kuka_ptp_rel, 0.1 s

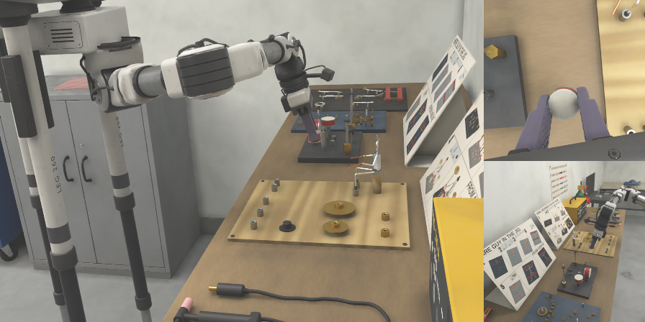R joints 41 101 -88 125 83 -82 -101, 666 156 101, 30 3 -95, 12 -99 0, 29. Torso joints 653. Base. Camera 854 -1147 521, -26 90 -34, 97 25 -8

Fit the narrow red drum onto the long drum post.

PTP_REL {A1 -3.68, A2 0.40, A3 -0.08, A4 -2.44, A5 0.69, A6 -0.29, A7 -0.31}
GRIP(0.0)
SET_torso({t1 0.9})
